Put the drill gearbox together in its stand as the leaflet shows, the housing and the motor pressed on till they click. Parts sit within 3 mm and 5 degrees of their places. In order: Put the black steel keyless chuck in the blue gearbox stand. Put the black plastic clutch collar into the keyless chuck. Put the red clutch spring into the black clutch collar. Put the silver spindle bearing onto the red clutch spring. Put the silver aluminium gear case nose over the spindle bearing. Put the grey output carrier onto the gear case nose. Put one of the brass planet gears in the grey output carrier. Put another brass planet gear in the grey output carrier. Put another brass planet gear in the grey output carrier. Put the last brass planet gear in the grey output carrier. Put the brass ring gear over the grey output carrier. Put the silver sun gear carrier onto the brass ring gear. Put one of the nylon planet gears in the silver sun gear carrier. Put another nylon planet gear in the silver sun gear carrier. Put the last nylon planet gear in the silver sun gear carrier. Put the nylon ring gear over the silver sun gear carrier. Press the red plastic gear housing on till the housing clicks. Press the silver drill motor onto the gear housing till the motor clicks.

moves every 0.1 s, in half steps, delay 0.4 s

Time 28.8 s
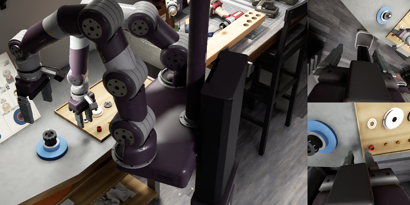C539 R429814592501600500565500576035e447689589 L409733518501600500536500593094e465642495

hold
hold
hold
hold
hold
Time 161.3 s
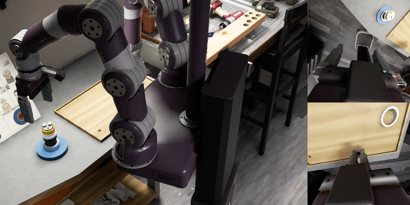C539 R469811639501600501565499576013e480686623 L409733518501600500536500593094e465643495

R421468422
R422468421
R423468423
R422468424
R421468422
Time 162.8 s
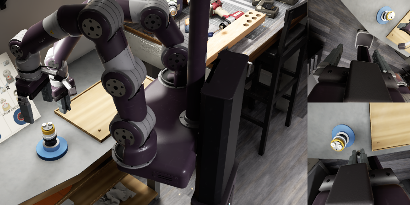C539 R406788580501600501565499576013e454680578 L409733518500600500536500593094e465642495

R490504489
hold
hold
hold
hold
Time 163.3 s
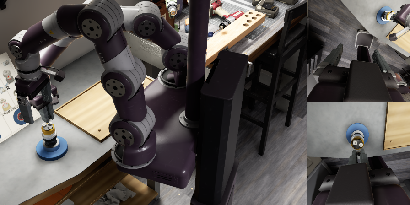C539 R396789570500600500565499576013e449685573 L409733517501600500536500593094e465642495

hold
R504500503
hold
hold
hold
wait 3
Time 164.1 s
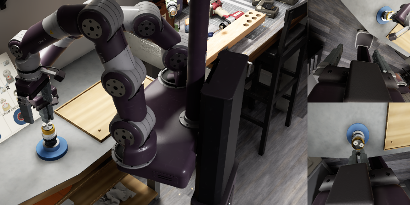C539 R396789570500600500565500576013e449685573 L409733518501600500536500593094e465642495

R499502498
R497510495
R497520495
R498528496
R501526497
R502518499
R502510499
R503506501
hold
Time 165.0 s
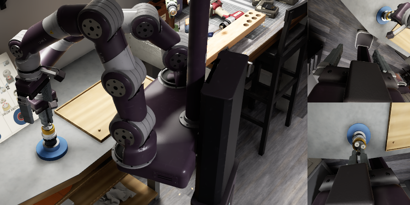C539 R395794570500600500565499576013e447690572 L409733518501600500536500593094e465642495

hold
hold
R502498499500500500510
R502498499500500500508
hold
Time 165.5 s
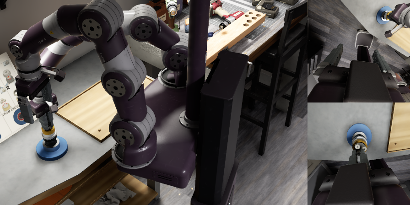C539 R395796569500600500565500576013e446691572 L409733518501600500536500593094e465642495

hold
R504494503
R505484504
R512476514500500500540
R526474532500500500540
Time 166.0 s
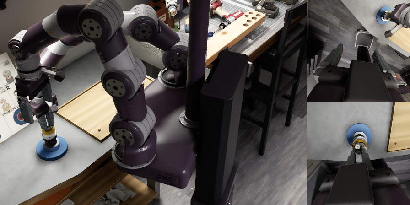C539 R395796569500600500565500576021e446691572 L409733518501600500536500593094e465642495

R543482552500500500536
R557496570
R564510584
R567520589
R569524588
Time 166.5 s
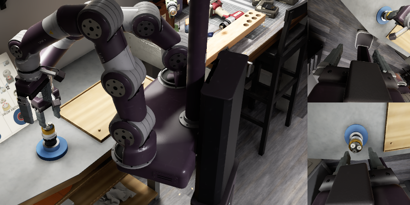C539 R400792575500600500565500576063e450685576 L409733517501600500536500593094e465642495

R569524588
R571524587
R570524585
R569524588
R569524588
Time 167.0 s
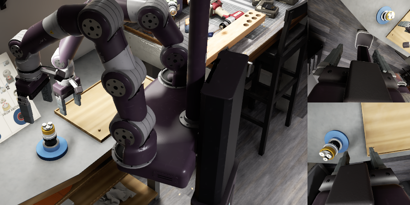C539 R417797598500600500565501576063e456681589 L409733518501600500536500593094e465642495

R569524588
R568524586
R569526588
R566526587
R566524587
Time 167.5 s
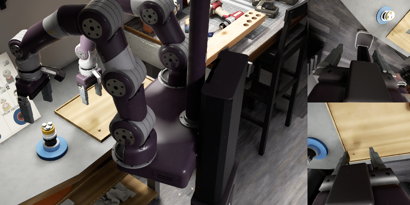C539 R435803621500600499565501576063e463683605 L409733518501600500536500593094e465642495

R568524586
R569524588
R569524588
R566524587
R566526587
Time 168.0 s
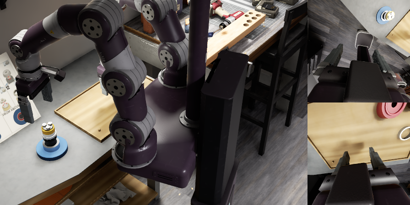C539 R452810644500600499565501576063e472689622 L409733518501600500536500593094e465642495

R562528580
R554526569
R540522551
R527514533
R514508518
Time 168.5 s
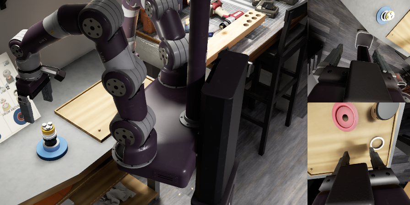C539 R469817666500600499565501576063e484698637 L409733518501600500536500593094e465642495

hold
R503498501
hold
hold
R501498497
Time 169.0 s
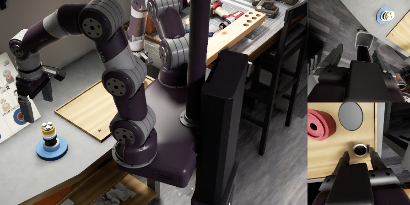C539 R476821674500600500565500576063e488703641 L409733518501600500536500593094e465642495

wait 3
R500496496
hold
hold
R501498497
hold
hold
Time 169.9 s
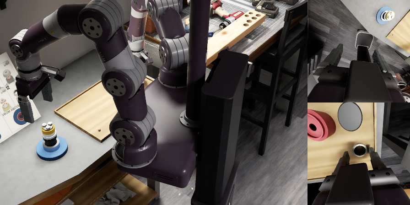C539 R476821674501600500565499576063e488703641 L409733518501600500536500593094e465642495

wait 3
R503500501
R504506503
R505516502
R504522500
R503518501
R502512499
hold
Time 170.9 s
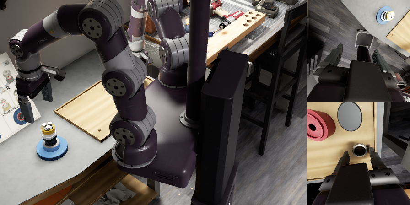C539 R476822675501600500565499576063e488705642 L409733518501600500536500593094e465642495

hold
hold
R501498497500500500460
R501498497500500500460
R501498497500500500460
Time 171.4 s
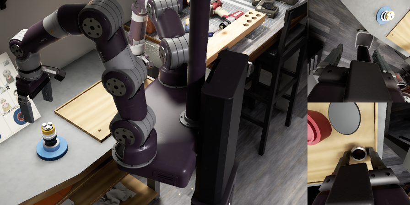C539 R476826675501600500565499576063e488708643 L409733518500600500536500593094e465642495

R502498499500500500490
R502498499500500500490
R501498497500500500490
hold
hold
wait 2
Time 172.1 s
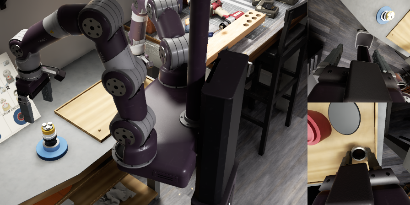C539 R476826675501600500565500576047e488708643 L409733518501600500536500593094e465642495

hold
R500488496
R497476490
R485464476
R470458459
R454456438
R443460421
R438464415
R437466414
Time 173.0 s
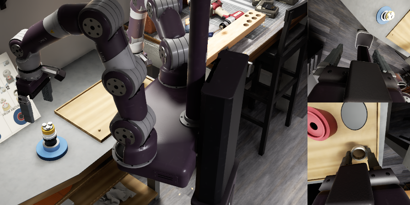C539 R473820671501600501565499576047e486701639 L409733518500600500536500593094e465642495

R435466414
R437468414
R436468412
R434468413
R435468414
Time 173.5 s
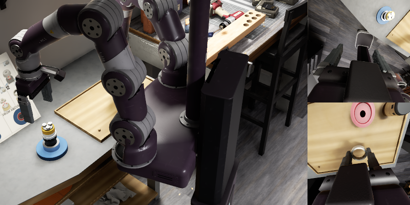C539 R456811650501600501565499576047e475690626 L409733518501600500536500593094e465642495

R435468414
R433468415
R434466413
R434468413
R435468414
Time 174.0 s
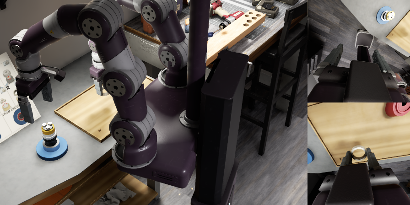C539 R439803628501600501565499576047e465683609 L409733518501600500536500593094e465642495

R433468415
R433468415
R434468413
R435468414
R433472415
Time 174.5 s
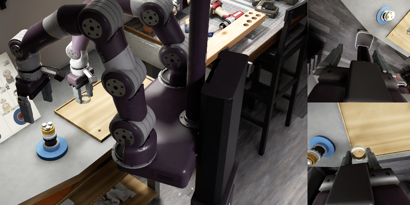C539 R421795606501600501565499576047e458679594 L409733518500600500536500593094e465642495

R433478415
R442488424
R451496437
R466504457
R482506474
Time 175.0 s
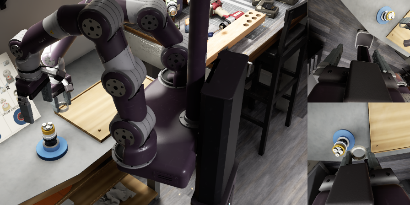C539 R403788584501600501565499576047e452681580 L409733518500600500536500593094e465642495

R492504489
hold
hold
hold
hold
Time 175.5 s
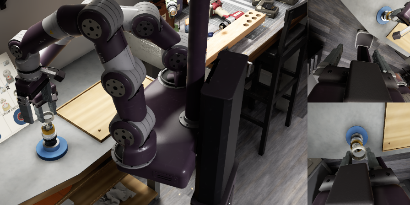C539 R395788573501600500565500576047e448685575 L409733517501600500536500593094e465642495

hold
R504498503
hold
hold
hold
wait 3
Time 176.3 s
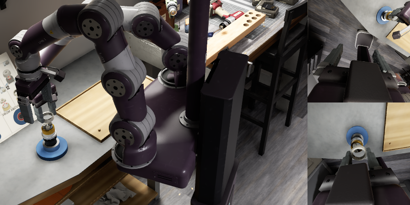C539 R395788574500600500565500576047e448685575 L409733518501600500536500593094e465642495

R501504497
R499512494
R497522495
R497530495
R501526497
R502516499
R503510501
R503508501
hold
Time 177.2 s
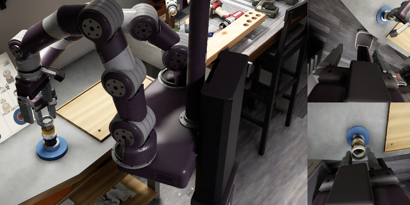C539 R394794572501600500565499576047e446690574 L409733518501600500536500593094e465642495

hold
hold
R502502499
R502506499
R502506499
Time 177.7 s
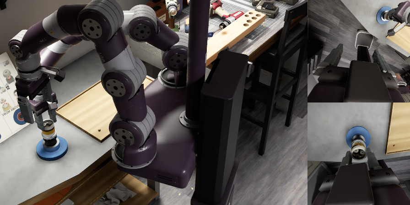C539 R394796572500600500565500576047e446691574 L409733518501600500536500593094e465642495

R503506501
hold
hold
hold
R502498499500500500510
hold
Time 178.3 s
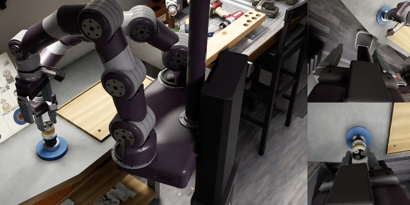C539 R394798572500600500565500576047e445693574 L409733518501600500536500593094e465642495

hold
hold
R504492503
R505482504
R510472515
R520464534
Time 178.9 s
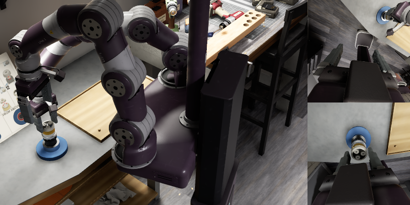C539 R394798572500600500565500576057e445693574 L409733518501600500536500593094e465642495

R532468560
R544482583
R552496599500500500496
R555508605
R555514605
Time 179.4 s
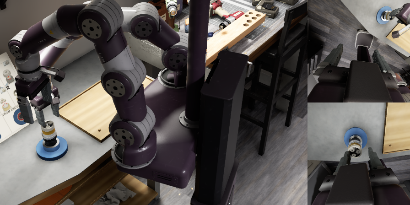C539 R398792579500600500565500576057e449686578 L409733517501600500536500593094e465642495

R555518605
R554516603e524510559 Le496500502
R554518603
R555518605
R555518605
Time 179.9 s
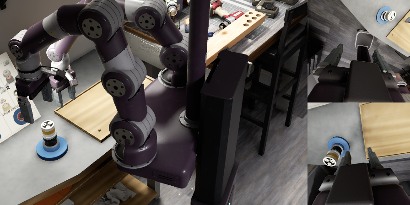C539 R411794606500600499565501576053e454682594 L409733518501600500536500593094e465642495

R555516605
R554518603
R554518603
R553518605
R552520604
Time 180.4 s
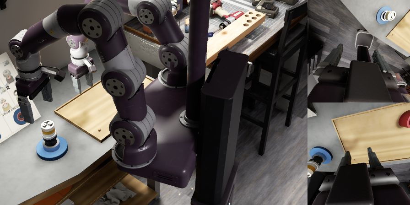C539 R425798633500600499565501576053e461685610 L409733518501600500536500593094e465642495

R553524601
R547528595
R542534580
R531532558
R520524537
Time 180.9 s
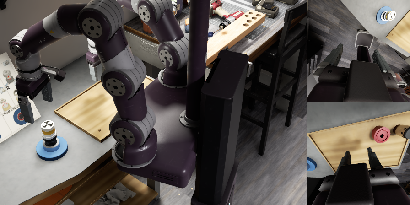C539 R439804660500600499565501576053e469693627 L409733518500600500536500593094e465642495

R512514519
hold
hold
hold
hold
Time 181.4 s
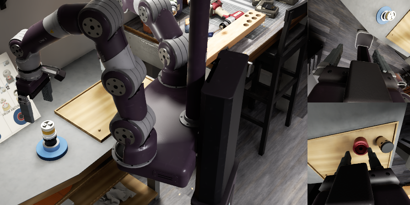C539 R446811674500600499565500576053e473702635 L409733518500600500536500593094e465642495

hold
R498496496
hold
hold
hold
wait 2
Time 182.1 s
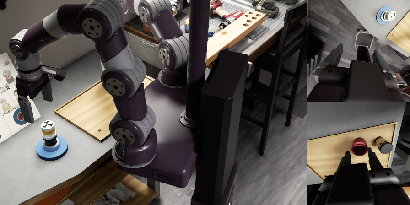C539 R446811674500600500565500576053e473702635 L409733518501600500536500593094e465642495

hold
R503502501
R504506503
R505514502
R505520502
R503520501502500499500
R500512500
hold
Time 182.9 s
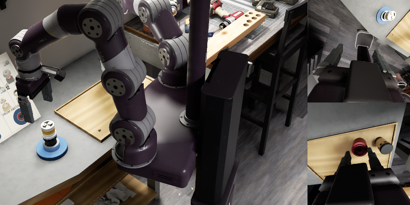C539 R446812674500600500565500576053e473704636 L409733518501600500536500593094e465642495

hold
hold
R502498499500500500460
R502498499500500500460
R501498497500500500460
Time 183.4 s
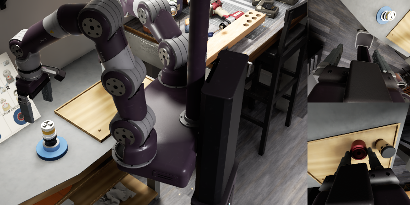C539 R447816675501600500565499576053e473706636 L409733518501600500536500593094e465642495

R501498497500500500490
R501498497500500500490
R501498497500500500490
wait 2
R503490496
R500478491
R490464476
R480456458
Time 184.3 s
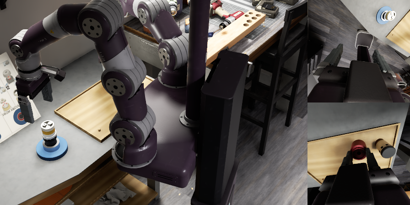C539 R447816675501600500565499576043e472706636 L409733518501600500536500593094e465642495

R470454434
R464456418
R458460407
R455462406
R454464404
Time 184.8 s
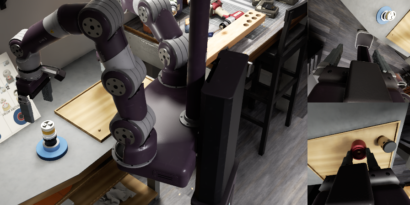C539 R444809669501600501565499576043e471697630 L409733518501600500536500593094e465642495

R455464406
R455464406
R455464406
R455464406
R455464406
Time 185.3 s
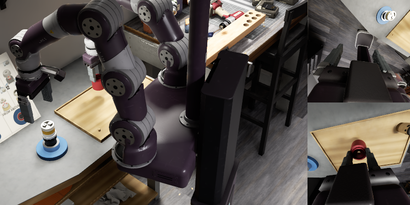C539 R431799645501600501565499576043e464686615 L409733518501600500536500593094e465642495

R455464406
R455464406
R455464406
R455462406
R455464406
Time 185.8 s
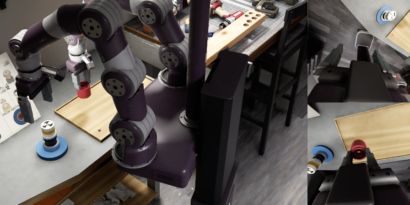C539 R419790621501600501565499576043e460679600 L409733518501600500536500593094e465642495

R453466407
R455470406
R454474409
R461486417
R466496432
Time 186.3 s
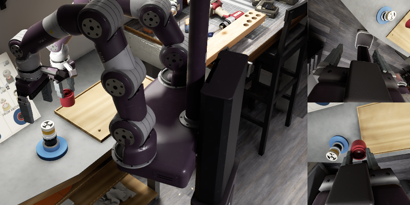C539 R407781597501600501565499576043e456676586 L409733518501600500536500593094e465642495

R478502453
R488506473
R496504488
R500500496
hold
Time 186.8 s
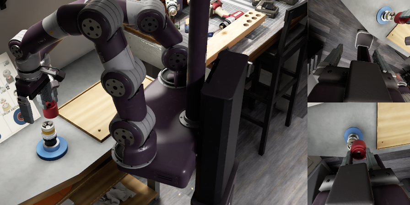C539 R396777576501600501565499576043e452679576 L409733517501600500536500593094e465642495

hold
R503498501
hold
hold
hold
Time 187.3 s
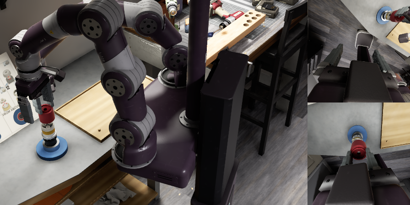C539 R395778574501600500565500576043e451680575 L409733518501600500536500593094e465642495

R504498503
hold
R504498503
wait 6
R500504496
R500512491
R500522491
R499528494
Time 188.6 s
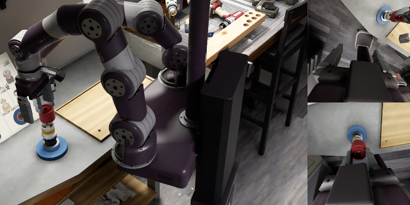C539 R395778574501600500565500576043e451680575 L409733518501600500536500593094e465642495

R501524497
R502516499
R503510501
R503508501
hold
